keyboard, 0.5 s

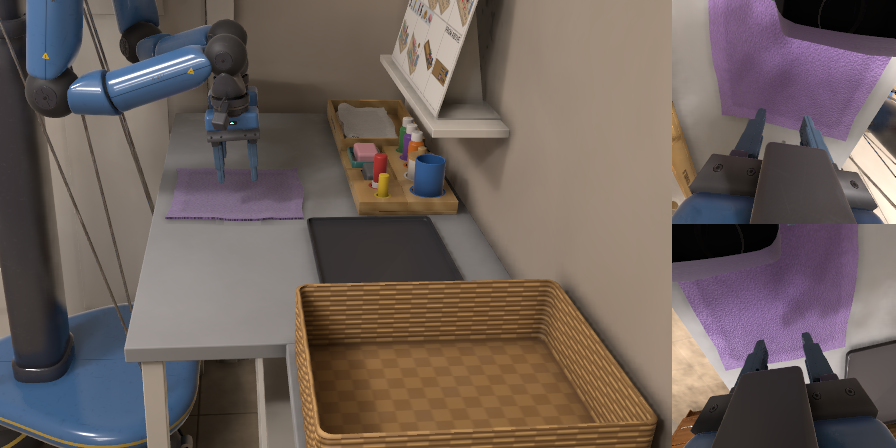R -162 559 1413, 8 100 1, 99 -8 9, 50. L -175 559 1547, 9 100 1, -99 9 -9, 50. Base. Camera 624, 2 42 91, 100 -4 0

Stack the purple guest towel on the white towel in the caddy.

R> a2 f29 s4 j4 L> a1 f30 s4 j4
